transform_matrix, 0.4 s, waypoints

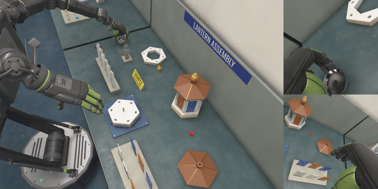R 400 -283 1201, 0 0 -100, 100 0 0, 96, tips 15 -12 123, 21 106 124, 4 106 125, -13 107 122, -28 104 102. L 525 520 800, -1 1 -100, -97 -25 0, 48, tips 15 -12 124, 24 -75 125, 7 -75 125, -9 -40 61, -21 -39 55. Base. Camera 547 -664 1731, 6 60 -80, 100 -10 0
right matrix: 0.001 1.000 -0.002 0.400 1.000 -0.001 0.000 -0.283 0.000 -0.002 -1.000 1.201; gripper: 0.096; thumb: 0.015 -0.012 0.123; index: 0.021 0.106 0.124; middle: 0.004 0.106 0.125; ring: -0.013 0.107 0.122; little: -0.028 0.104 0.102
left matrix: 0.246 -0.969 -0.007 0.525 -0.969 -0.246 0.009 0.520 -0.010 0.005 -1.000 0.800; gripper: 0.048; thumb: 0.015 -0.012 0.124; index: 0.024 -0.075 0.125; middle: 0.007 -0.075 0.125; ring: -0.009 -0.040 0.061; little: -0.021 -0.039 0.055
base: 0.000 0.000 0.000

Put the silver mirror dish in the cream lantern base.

right matrix: 0.001 1.000 -0.001 0.399 1.000 -0.001 0.001 -0.284 0.001 -0.001 -1.000 1.201
left matrix: 0.245 -0.969 -0.008 0.525 -0.969 -0.245 0.007 0.519 -0.009 0.006 -1.000 0.898; gripper: 0.033; thumb: 0.016 -0.030 0.122; index: 0.023 -0.066 0.123; middle: 0.006 -0.065 0.122; ring: -0.009 -0.041 0.057; little: -0.021 -0.040 0.053
